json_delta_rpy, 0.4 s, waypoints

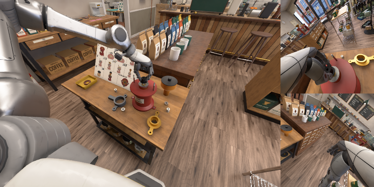R 406 -388 444, 0 0 -100, 100 0 0, 104, tips 9 -10 133, 25 112 135, 7 113 135, -11 113 131. L 541 205 209, 1 -2 -100, -47 88 -2, 17, tips 16 -34 134, 26 -67 135, 7 -66 135, -11 -47 60. Base. Head 25 45. Camera 127 33 546, 64 30 -71, 42 -91 0

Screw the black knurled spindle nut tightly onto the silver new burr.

{"right": {"position": {"x": 0.0, "y": 0.2, "z": 0.0}, "rotation": {"roll": 0.1, "pitch": 0.0, "yaw": 0.0}}, "left": {"position": {"x": 0.8, "y": 0.7, "z": -13.8}, "grip": 0.01, "thumb": {"thumb_x": 1.0, "thumb_y": -23.0, "thumb_z": -9.0}, "index": {"index_x": -2.5, "index_y": 12.5, "index_z": -4.2}, "middle": {"middle_x": -0.2, "middle_y": 11.9, "middle_z": -5.1}, "ring": {"ring_x": 0.0, "ring_y": 0.6, "ring_z": 0.1}}, "base": {"forward": 0.0, "left": 0.2, "turn_left": 0.0}}
